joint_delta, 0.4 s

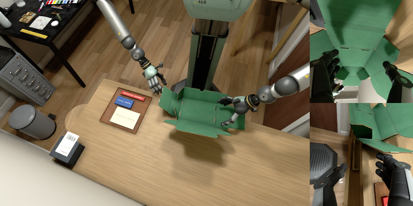R joints 47 79 -104 122 -3 -1 100, 358 -198 876, 34 66 -68, 91 -5 41, 71, tips 0 -45 145, 23 44 147, 0 44 147, -23 44 147. L joints 76 60 -112 111 -31 1 -40, 450 161 890, 11 -56 -82, 99 13 5, 109, tips 0 64 145, 23 -63 147, 0 -62 147, -23 -62 147. Torso joints 834. Base. Camera 915 12 1774, -43 -22 -88, -29 95 -9

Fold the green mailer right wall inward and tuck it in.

R503497502497491501509501t500500500i500500500m500500500r500500500 L393560529427718644459501t500501501i500501500m500500500r500501499 B500500500
